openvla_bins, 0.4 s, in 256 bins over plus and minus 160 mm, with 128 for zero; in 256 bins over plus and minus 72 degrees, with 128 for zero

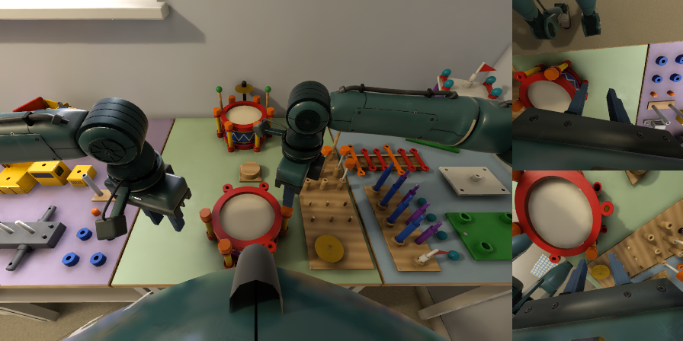R 77 48 490, 0 67 74, 41 -67 62, 40. L -164 93 422, 0 67 75, -95 -22 20, 35. Base. Head 0 48. Camera 545, 0 -67 -74

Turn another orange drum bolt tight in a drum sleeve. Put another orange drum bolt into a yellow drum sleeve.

183 98 155 128 119 118 93 182 146 131 127 74 67 82 128 128 128 128 128
